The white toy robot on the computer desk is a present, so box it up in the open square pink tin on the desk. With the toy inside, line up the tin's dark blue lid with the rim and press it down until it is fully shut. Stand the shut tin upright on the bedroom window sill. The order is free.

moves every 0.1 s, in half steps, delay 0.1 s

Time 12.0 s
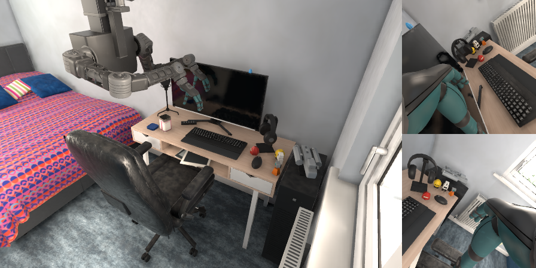C533 R489661570500600500585500448096t515488623i521606624m504606625r487607622e408608513 L500675672501600500415500552096t515512623i521394624m504394625r487393622e400658714

hold
L502498501
L504488505500502496500e502492510
L513470509500504491500e505480525
L521448511501506485500e510466539
L529426508500510478500e517452551
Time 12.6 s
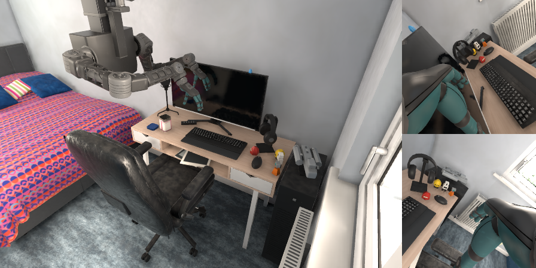C533 R489661569500600500585500448096t515488623i521606624m504606625r487607622e408608513 L501672673504600500415503553096t515512623i521394624m504394625r487393622e401656716

L531408500498514472500e521438560
L531392484498520470500e528424564
L528378463496524469500e536414561
L520374438494530468500e545408557
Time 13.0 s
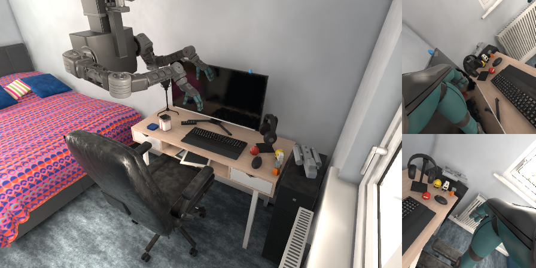C533 R489661570500600500585500448096t515488623i521606624m504606625r487607622e408607513 L508651671524597498425520563096t515512623i521394624m504394625r487393622e408639731

L509374417490534470500e552406549
L495380399487538473500e558406536
L483390388487538478500e559412525
L470408386487538482500e558422514
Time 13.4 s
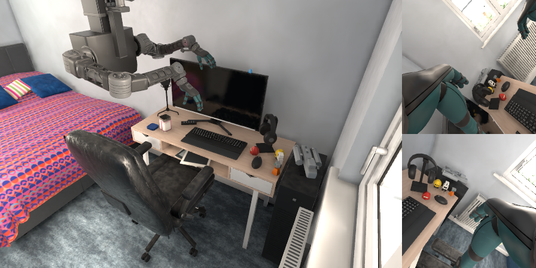C533 R489661570500600500585500448096t515488623i521606624m504606625r487607622e408608513 L509625652540590483448538577096t515512623i521394624m504394625r487393622e419620739

L463424392484534487500e554434505
L460440406484530492500e545448500
L465458428489524495500e534462499
L475472452493516496500e527474496
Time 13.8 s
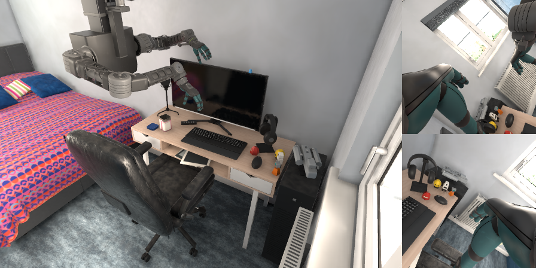C533 R489661570500600500585500448096t515488623i521606624m504606625r487607622e408607513 L502611630541584465470549582096t515512623i521394624m504394625r487393622e429608739

L486486475496510498500e515488497
L496496491497504501500e505496498
hold
L500500500
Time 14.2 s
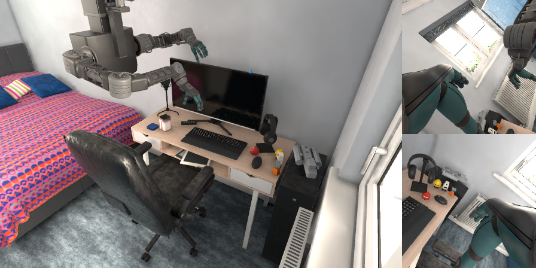C533 R489661570500600500585500448096t515488623i521606624m504606625r487607622e408608513 L499608625539583461475551583096t515512623i521394624m504394625r487393622e431607739

hold
Rm500499500
Ri498500500m500488501r500494501
Ri496500500m500457488r500467498
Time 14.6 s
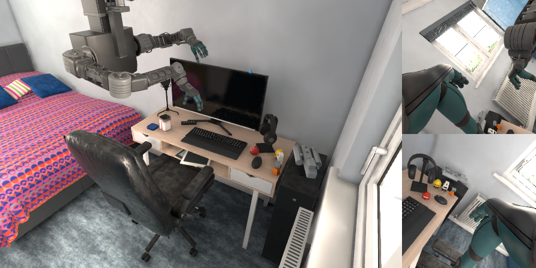C533 R489661570500600500585500448096t515488623i521606624m504605625r487607622e408608513 L499608625539583460475551582096t515512623i521394624m504394625r487393622e431607739

Ri495500500m502442464r502439474
Rm502457455r502446453
Ri498500500m502481466r505472451
Rr502493474
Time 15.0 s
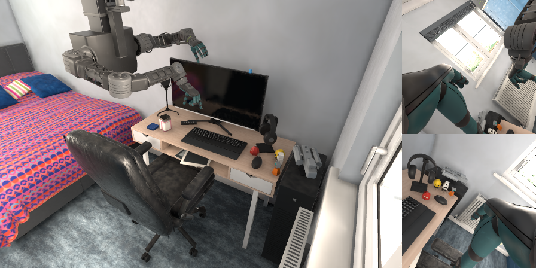C533 R489661570500600500585500448072t515488623i516604624m506546586r490542586e408608513 L499608625539583460475551582096t515512623i521394624m504394625r487393622e431607739

Rm500498493r500498492
Rm500500496r500500495
hold
R500502504504500500500
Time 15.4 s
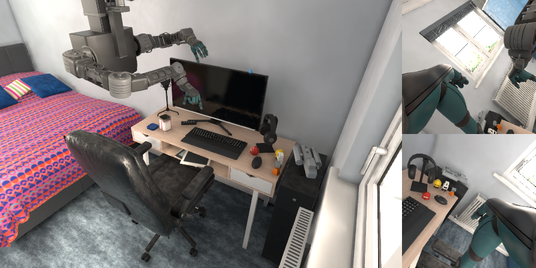C533 R489661570500600500585500448072t515488623i515605624m506543575r490540567e408608513 L499608625539583460475551582096t515512623i521394624m504394625r487393622e431607739

R498506513511502501500
R497512523519506503500e498504499
R496516534528508503500e500502500
R493518544538512506500e496504495
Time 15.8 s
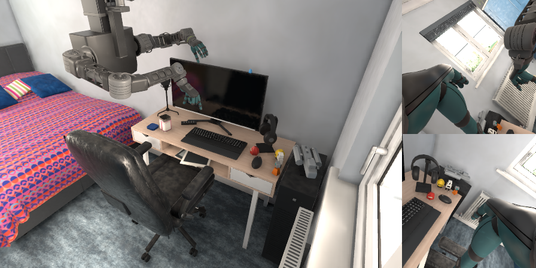C533 R489663573499600509584506446072t515488623i515606624m506543575r490540566e408609513 L499608625539583460475551582096t515512623i521394624m504394625r487393622e431607739

R491518554547516508500e494510495
R491514563555520510500e494510495
R491510571563526512500e492514494
R491502576571532516500e495516497
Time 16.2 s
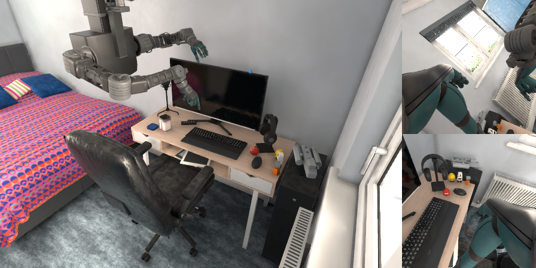C533 R487666588497588548574534443072t515488623i515606624m506543575r490540566e407611512 L499608625539583460475551582096t515512623i521394624m504394625r487393622e431607739

R493492580577538521500e493518496
R496480579583544527500e493518496
R502466575588550534500e491518495
R511454566595556539500e491520495
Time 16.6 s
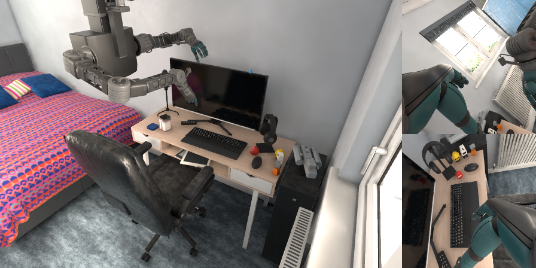C533 R486661606506547588548576456072t515488623i515606624m506543575r490540566e406614512 L499608625539583460475551582096t515512623i521394624m504394625r487393622e431607739

R522442554600562546500e489522495
R534436535602566554500e489524495
R549432514603570562500e488524496
R559438494605570567500e488522496
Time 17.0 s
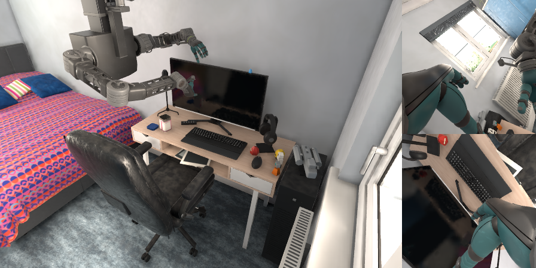C533 R494646614544490589504599509072t515488623i515606624m506543575r490540566e404618511 L499608625539583460475551582096t515512623i521394624m504394625r487393622e431607739

R565446475608570571500e490520497
R568462454609570573500e489524499
R569478434609570576500e489522499
R568498420610570579500
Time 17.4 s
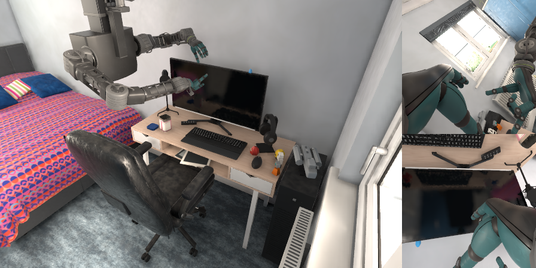C533 R508637606585472545483567572072t515488623i515606624m506543575r490540566e403621511 L499608625539583460475551582096t515512623i521394624m504394625r487393622e431607739

R561524407611570577500
R550544402610570574500
R537564400608570571500e490524502
R523578402602570568500e493514501
